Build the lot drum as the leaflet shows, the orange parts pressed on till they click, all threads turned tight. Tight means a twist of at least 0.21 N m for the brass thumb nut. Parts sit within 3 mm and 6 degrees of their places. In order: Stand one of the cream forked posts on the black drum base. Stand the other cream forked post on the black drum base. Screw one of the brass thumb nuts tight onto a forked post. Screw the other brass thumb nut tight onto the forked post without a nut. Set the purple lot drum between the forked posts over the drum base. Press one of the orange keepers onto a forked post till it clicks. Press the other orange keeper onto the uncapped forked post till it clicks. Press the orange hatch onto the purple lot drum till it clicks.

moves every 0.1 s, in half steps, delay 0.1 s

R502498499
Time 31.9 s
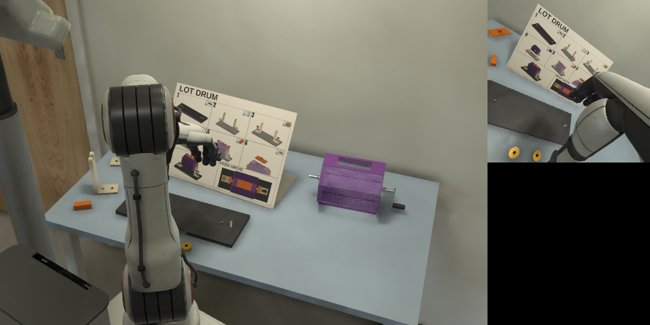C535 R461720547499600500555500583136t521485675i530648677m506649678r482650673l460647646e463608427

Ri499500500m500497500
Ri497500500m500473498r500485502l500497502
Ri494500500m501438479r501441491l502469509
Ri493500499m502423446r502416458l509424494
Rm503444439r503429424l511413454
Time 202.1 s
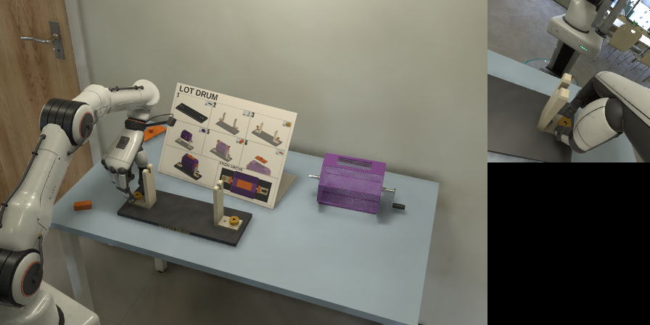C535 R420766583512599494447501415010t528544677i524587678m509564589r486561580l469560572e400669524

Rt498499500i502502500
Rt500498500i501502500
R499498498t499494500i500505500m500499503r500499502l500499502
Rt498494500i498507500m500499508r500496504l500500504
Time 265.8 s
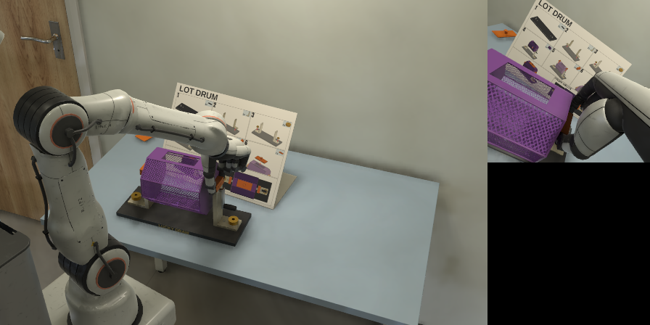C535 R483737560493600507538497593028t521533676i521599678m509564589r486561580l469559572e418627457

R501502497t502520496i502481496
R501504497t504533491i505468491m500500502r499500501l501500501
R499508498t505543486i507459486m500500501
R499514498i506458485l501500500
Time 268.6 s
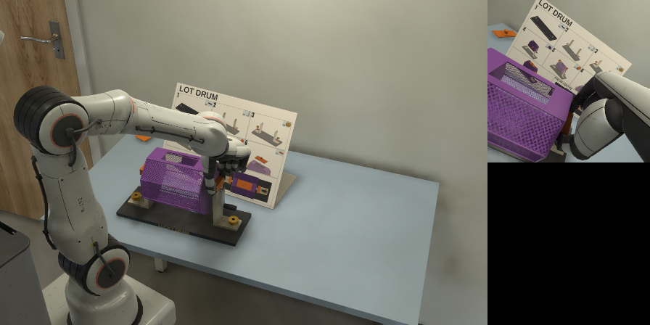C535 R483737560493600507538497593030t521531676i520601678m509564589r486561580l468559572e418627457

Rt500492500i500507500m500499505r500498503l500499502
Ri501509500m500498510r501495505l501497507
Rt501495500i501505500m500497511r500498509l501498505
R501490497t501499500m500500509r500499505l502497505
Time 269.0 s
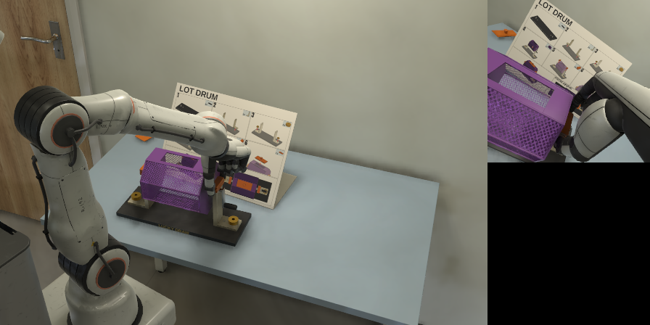C535 R483737560493600506538497593039t520525677i521608678m509562594r486558582l468558575e419627457

R501468497t501501500m500500506r500500503l502498504
R498440501i500499500r500500503l501498504
R493412508m500500502r500500503
R479398525497502499500r500500503l500500502
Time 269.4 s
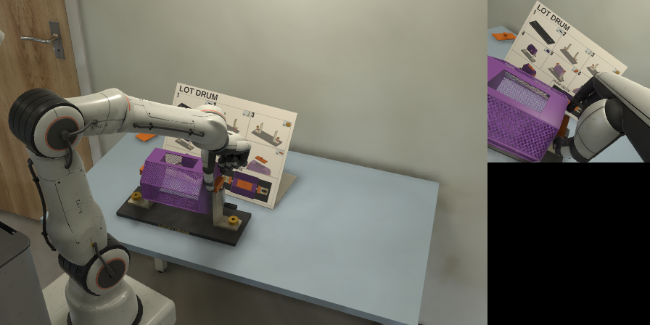C535 R483731560493599507538497593039t522524677i521609678m509561604r486557589l470555581e416627455

R457406552m500500501r500500503l500501502
R436430579r500500503
R421472594499500498500l500501502
R414500602499500498500
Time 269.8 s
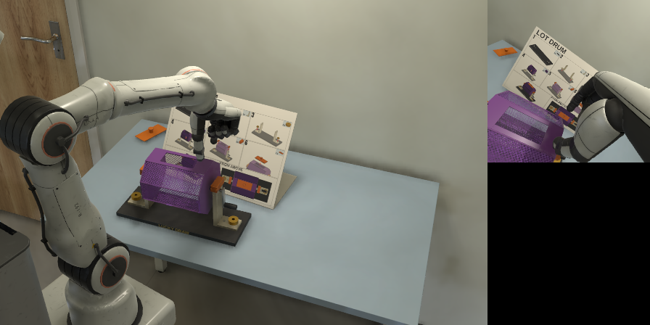C535 R475712571493600506539497592039t522525677i521608678m509561605r486557593l470555584e416628451

R408512609499500498500
R414516611
R418518614502502499500
R426518616
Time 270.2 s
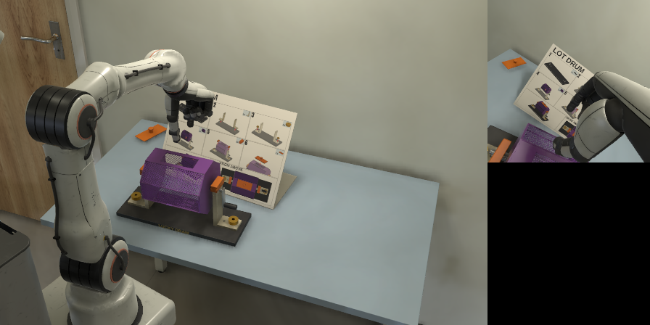C535 R456713593495600503539499592039t522525677i521608678m509561605r486557594l469556585e423627462

R433516621502502499500
R439514625
R446514628502500499500
R451512630502500499500
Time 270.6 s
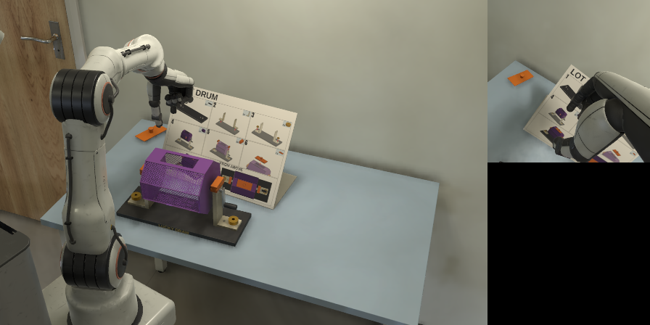C535 R442716618496600502541500591039t522525677i521608678m509561605r486557594l469556585e425630485

R454512628502502499500
R455512625504502498500
R459512612504502498500
R466510602
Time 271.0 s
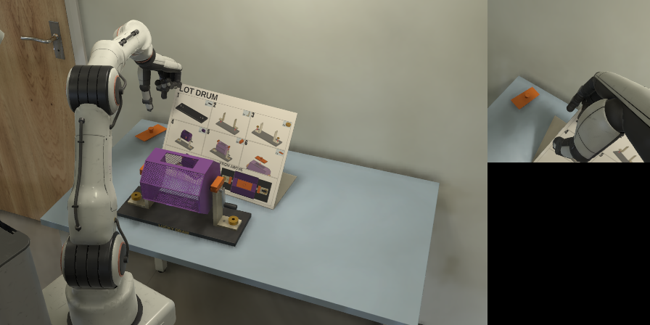C535 R431719646498600501542500591039t522525677i521608678m509561605r486557594l469556585e423641511

R470512588502500499500
R476516574
R477516564
R479516559
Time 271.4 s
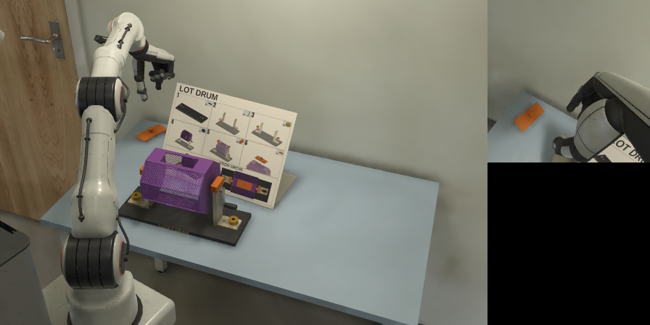C535 R424721666499600500542501591039t522525677i521608678m509561605r486557594l469556585e420658530

R481524551
R486532541502502499500
R487534536
R489546531
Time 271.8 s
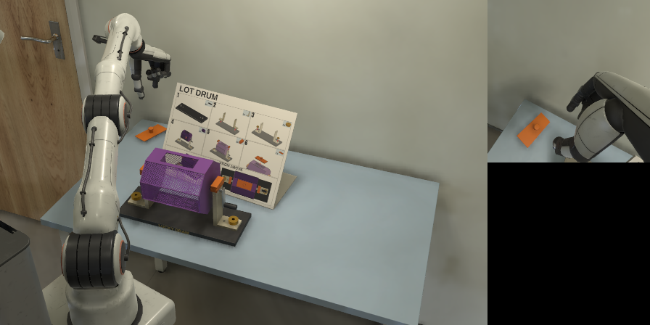C535 R420726677499600500543500590039t522525677i521608678m509561605r486557594l469556585e418677542

R491566525
R492578520503500501500
R494582514502500499500e497528506
R499584507499500498500e499510498
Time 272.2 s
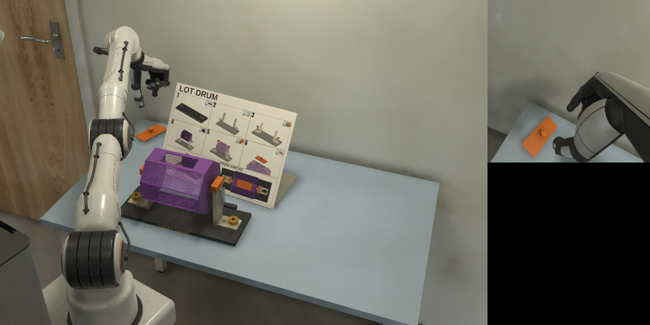C535 R417740683499600501543499590039t522525677i521608678m509561605r486557594l469556585e416697549

R500574500
R502556499
R499528498
R501510497
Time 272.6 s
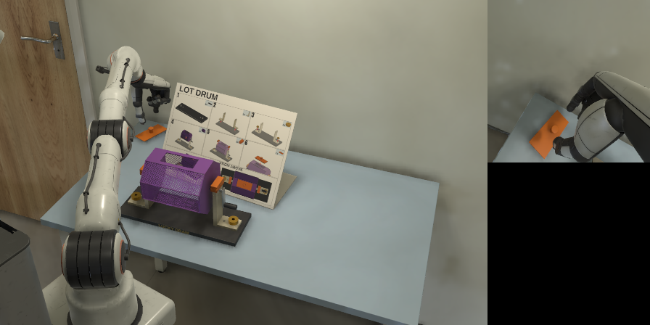C535 R417756685500600500543500590039t522525677i521608678m509561605r486557594l469556585e416697549

R501498497
hold
hold
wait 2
R501496493
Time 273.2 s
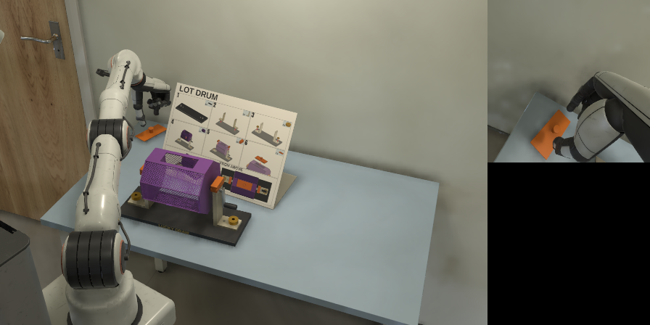C535 R417758685500600500543500590039t522525677i521608678m509561605r486557594l469556585e416696549

hold
hold
hold
R503514496t500502500i500499500
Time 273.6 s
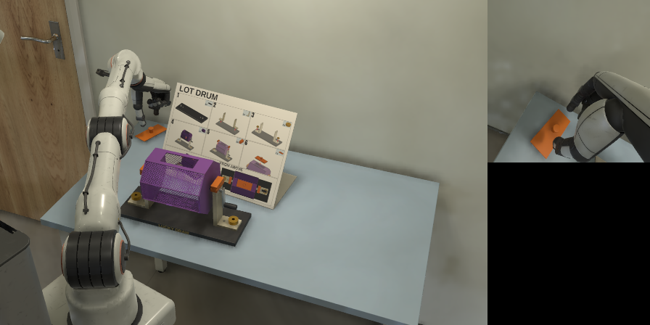C535 R417758684500600501543500590039t522525677i521608678m509561605r486557594l469556585e416694548

R503530496t500505500i500495500
R503540496t500505500
R502540495501502502500t500505500i500495500
R501532497t500504500i500495500
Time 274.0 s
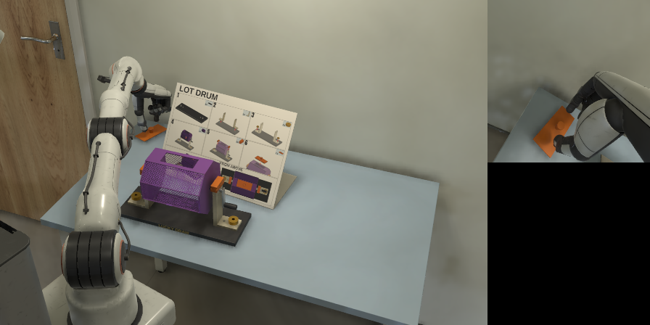C535 R417765684500600500543500590032t522529677i521604678m509561605r486557594l469556585e416695549

R501522497t500504500i500495500
R501508497t500504500i500494500
R500500496t500504500i500494500
Rt500504500i500494500
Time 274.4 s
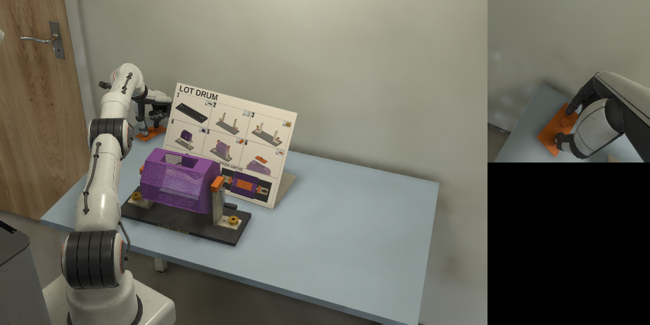C535 R418769684499600501544500590025t522534677i522598678m509561605r486557594l469556585e416696549

Rt500504500i500494500
Rt500504500i500494500
Rt500504500i500494500
Rt499504500i500494500
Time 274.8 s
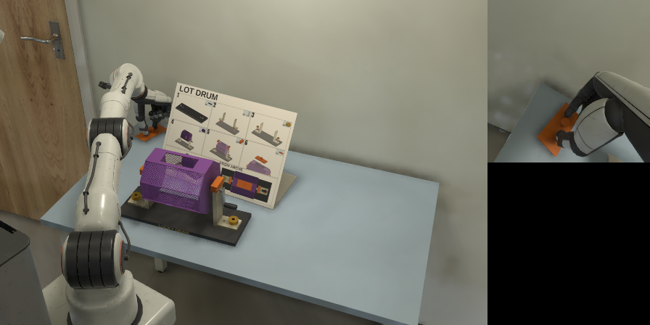C535 R417769684499600501544500590016t522538677i522591678m509561605r486557594l469556585e416695549

R501498497t499504500i500494500
Rt500505500i501494500
Rt500505500i501493500
Rt500505500i501493500
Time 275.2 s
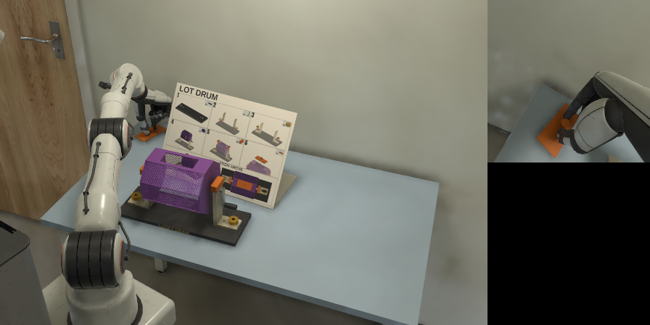C535 R417769684499600501544500590008t521544677i523584679m509561605r486557594l469556585e416695549

Rt500502500i500497499
Rt501506498i501493497m500500498r500500498l501500498
Rt501511496i502489495m500499495r500500496l501501496
Rt501513496i502487495r500500496
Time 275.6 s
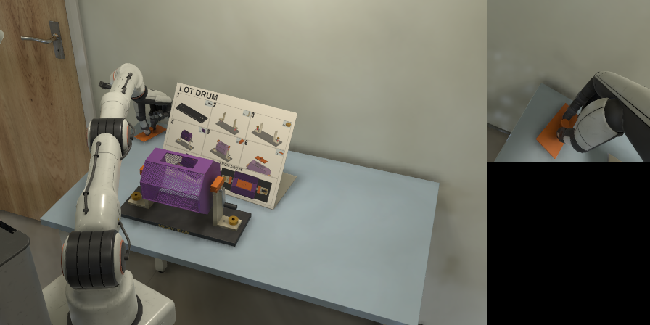C535 R417769684499600501544500590005t521545677i523581678m509562604r486557593l470556584e416695549

Rm500500495r500500496l501501496
Rt501513497m500500495r500500496l501501497
Rr500500496l501501497
R501494497m500500496r500501496l500501497
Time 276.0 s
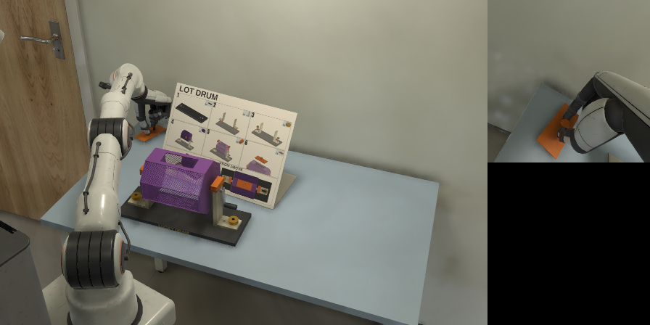C535 R417769684499600501544500590004t521545676i523581678m509561598r486557587l470557579e416695549

R501478497m500500496r500501496l500500497
R501456497m500500496r499501496l500500497
R501424497m500500496r499501496l500501497
R500406496500502500500
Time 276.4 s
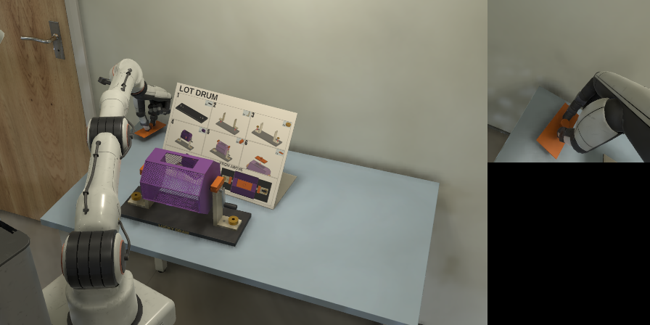C535 R417763684499600501544500590004t521545676i523581678m510561593r486558583l470558575e416694548

R502410495500504500500m500501497r500502498l500501498
R501426493503508501500
R500436491503510501500i502488497m500502498r500502499
R501432488503510501500e492538511
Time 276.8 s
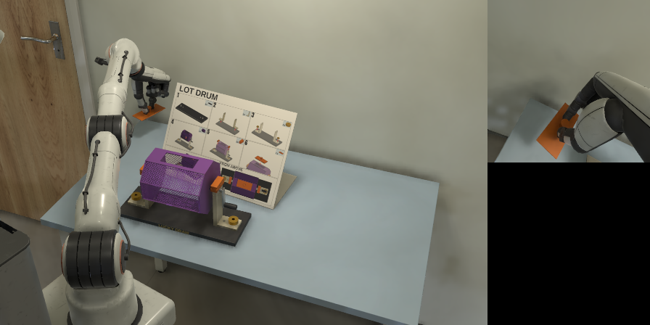C535 R418746684499600502548498588005t521545676i523581678m510563590r486560580l469559573e416693548

R506418477500514500500e494518501
R510406459498520501500e494460489
R511412451498520501500e495408473
R510448450496516500500e497398463
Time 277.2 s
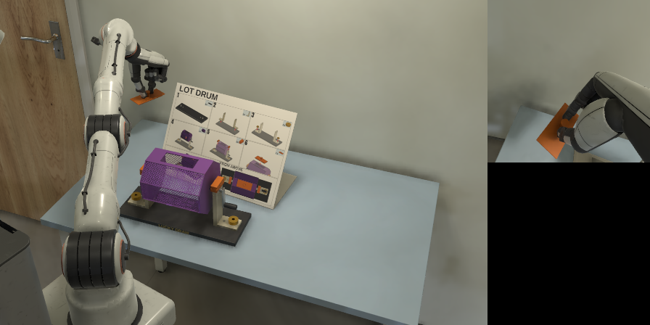C535 R419728680498600504558498581005t521546676i523581679m510564589r486560580l469559573e415692548

R509470452496512500500e498414462
R509474448497512499500
R511478440499516498500
R514480436500516500500
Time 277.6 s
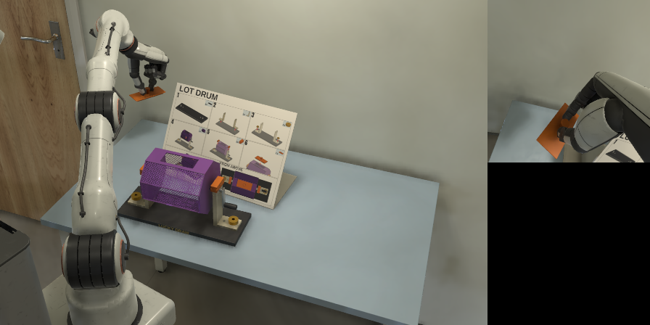C535 R421722669498600502566499575005t521546676i523581679m510564589r486560580l469559573e415671539

R515482429500518500500
R520484410499524498500
R524484390498530501500
R530482376498534501500
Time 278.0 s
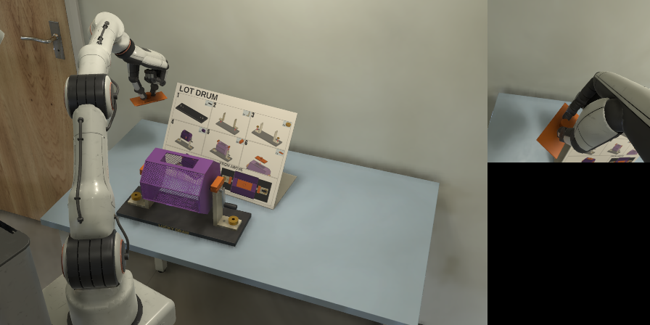C535 R425719652498600504577499564005t521546676i523581679m510564589r486560580l469559573e416653525

R531482370497538499500
R529482367497538499500
R530482369497538499500
R536480368497538499500
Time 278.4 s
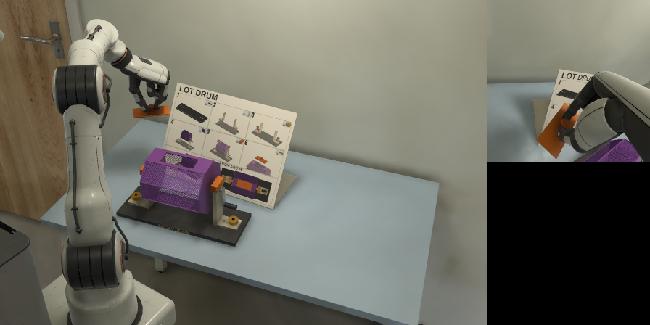C535 R431715625498600506591499540005t521546676i523581679m510564589r486560580l469559573e417638505

R541480372497538499500
R548478373497536499500
R552476375496534500500
R559476376496532500500
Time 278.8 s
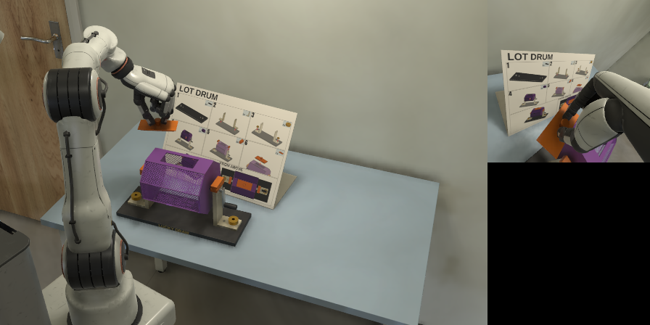C535 R441711598500600508599499515005t521546676i523581679m510564589r486560580l469559573e420630485

R562478381496528500500
R555486399496522500500
R546498419496516497500
R535514441496512497500
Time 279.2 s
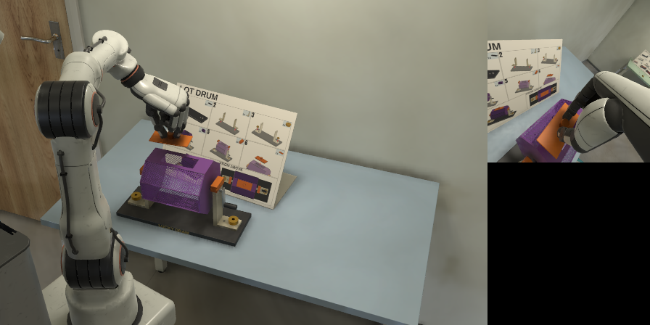C535 R453708575500600508600500497005t521546676i523581679m510564589r486560580l469559573e423627467

R522524464497508499500
R511528483496506500500
R505526493t503512497r499501499
R502516499
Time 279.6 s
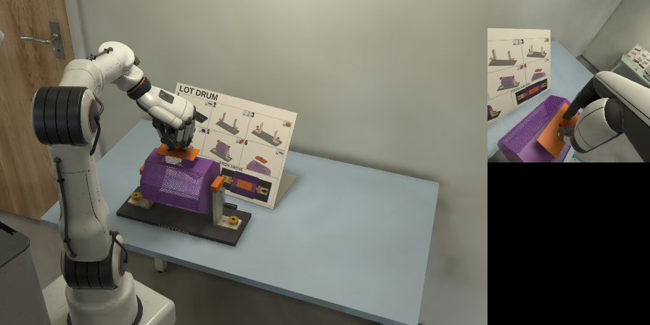C535 R457713568501600506600500491005t521546676i523581679m510564589r486560580l469559573e423627461

hold
hold
R501500497
hold
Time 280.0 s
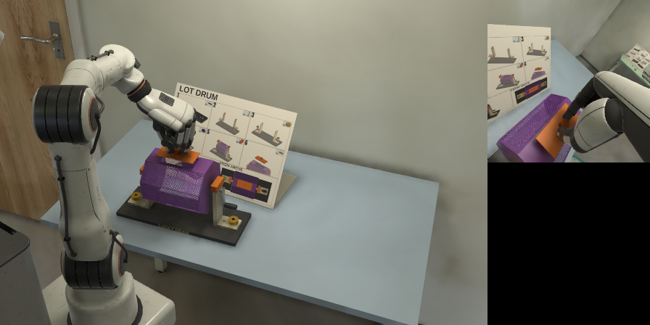C535 R457715568501600506600499491006t522545676i523581679m510564589r485561579l469559573e423627462

hold
R502504499501500497500
R504510498
R503512496
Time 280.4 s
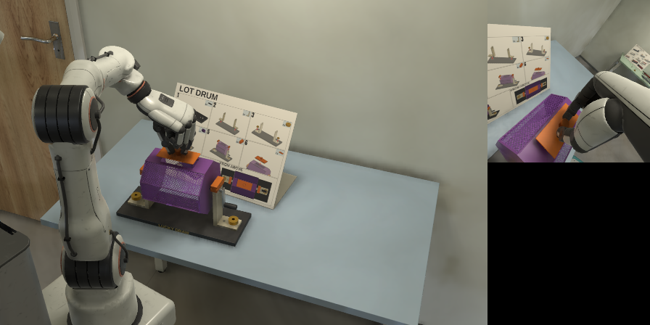C535 R457716568502600506600498491006t522545676i523581679m510564589r485561579l469559573e423627462

R503510496
R501510497
R501510497
R500510500
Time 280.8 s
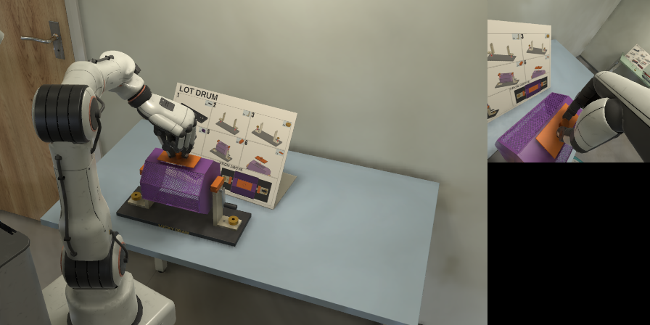C535 R457718567502600506600498491006t522545676i523581679m510564589r485561579l469559573e423627463

R502508499
hold
Rt501512497i502488496
hold
hold
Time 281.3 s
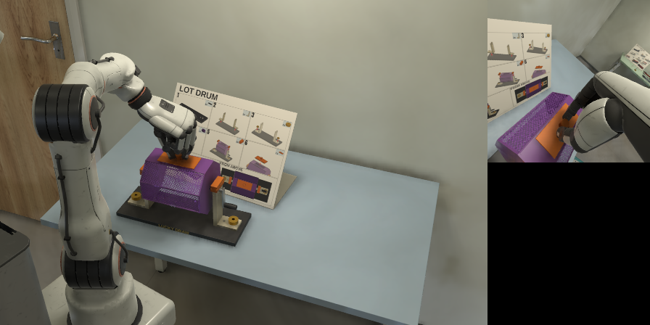C535 R458719568503600506600498491006t522545677i523581679m510564589r485561579l469559573e423627463

R502502504495500503500t500516495i502485494
R503504510488498504500t502524492i504477490m500500501r500500501
R504508507t502527491i504474489
R503514501496500502500i505473489r500501500
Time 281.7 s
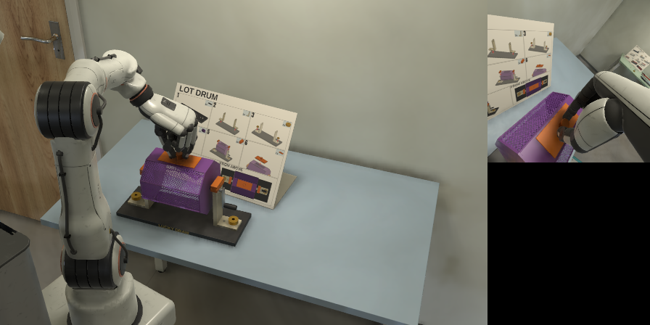C535 R458719569501600501600499492005t522546676i523581678m510564589r485561580l469559573e423627466

R502520495m499500499
R501524497
R501526497
R500526496
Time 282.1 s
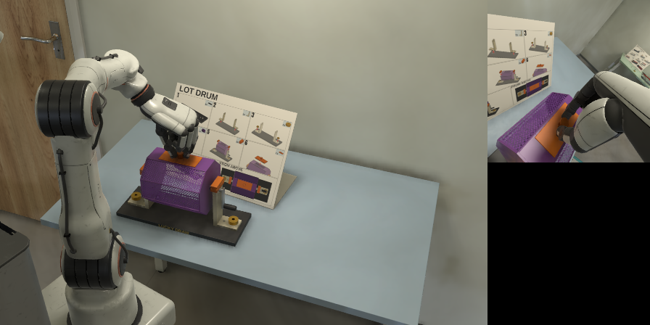C535 R458720569501600502600499491004t524547676i526581678m509564589r486561580l469559573e423627467

R499518494
R497508495
R498500496
R499494498
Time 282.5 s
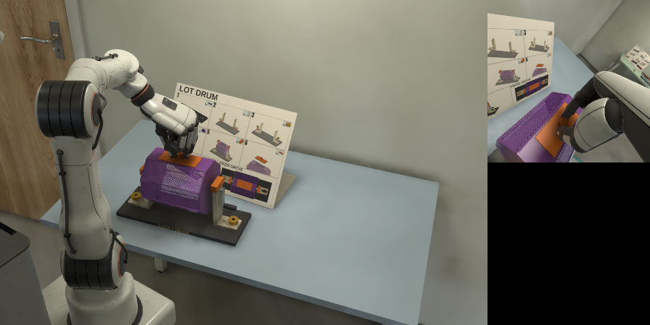C535 R458720569501600501600499491004t524547676i526581678m509564589r486561580l469559573e423627467

R501492497
R502492499
hold
hold
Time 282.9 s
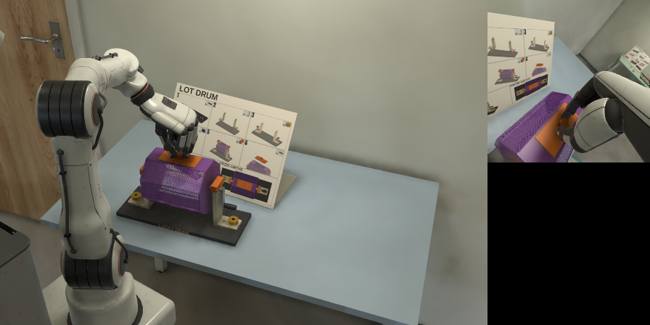C535 R458719569501600501600499491004t523547676i526581678m509564589r486561580l469559573e423627467

R502498499t501520494i501479492
R502500499t500507499i499493498
R501500497t500499500i500501500
Rt500499500
Rt500499500i501502500
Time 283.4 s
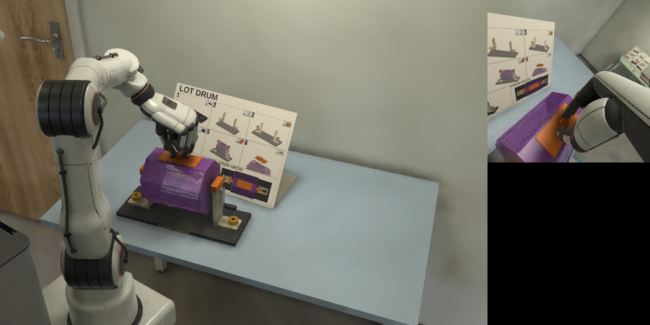C535 R458719569501600501600499492006t523545677i525582679m509564589r486561580l469559573e423627467

Rt500498500i500502500
Rt500495499i499507499m500499503r500499502l500499502
Rt499489499i497512499m500499508r500500505l501498505
Rt499493500i497510500m500497511r500497508l500498504
R500502500t499498500i497506500m500498510r500499504l501498508
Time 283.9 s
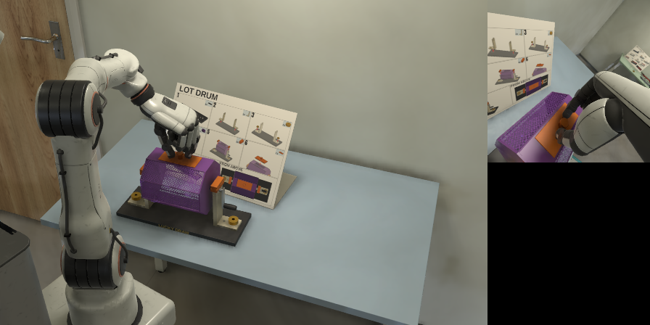C535 R458719569501600501600499492015t523539676i525590678m509563592r486560582l469558575e423627467

Rt499502501i498501500m500500503r500496506
Rm500500503r500497505l501499506
Rt499502500m500500503
Rm500500503r500500503
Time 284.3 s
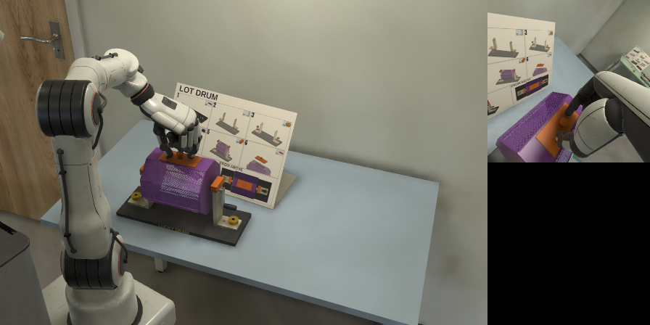C535 R458719569501600501600500492021t521536677i522596678m509561600r486557590l469556583e423627468

R503490496t500496500i500505500m500501503r500501502
R503470496t500489500i500511500
R500446496t500484500i499515500m500501502
R496430488
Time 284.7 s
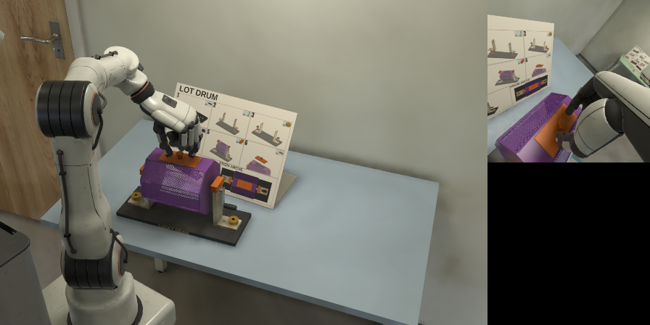C535 R458717569501600501600500492027t521533677i522601678m509561604r486557593l469555584e423627467

R488430468
R478442437i500502500
R471458420
R469468415
